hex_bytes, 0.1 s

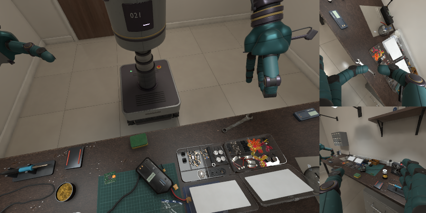R -480 330 337, 69 7 -72, -73 3 -69, 202, tips 0 -119 232, 37 116 235, 0 116 235, -37 116 235. L 380 444 332, 20 77 -61, -38 -51 -77, 28, tips 0 30 208, 37 -164 206, 0 -27 211, -37 -164 206. Camera 620, -2 84 54, 100 3 0

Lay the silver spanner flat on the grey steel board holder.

8008017FF8008008000008008008008008008008008008008008008007EA7F58438977B874FDC1800800800800800800800800800800800800
